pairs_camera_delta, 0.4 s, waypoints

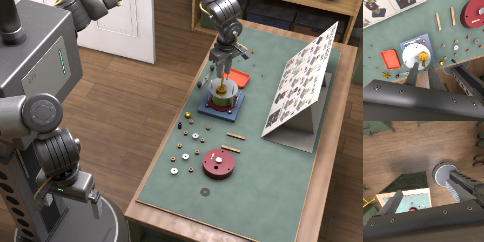R -247 194 1096, -2 66 76, -96 -22 17, 110. L 151 -175 1743, -1 66 75, -80 45 -41, 26. Base. Camera 1418, 2 -65 -76

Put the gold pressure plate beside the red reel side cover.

R: position x=+0 y=+0 z=+0 | L: position x=-1 y=+46 z=+53 rotation rx=+0.5 ry=-0.1 rz=+0.1 | base forward=+0 left=+0 turn_left=+0.0
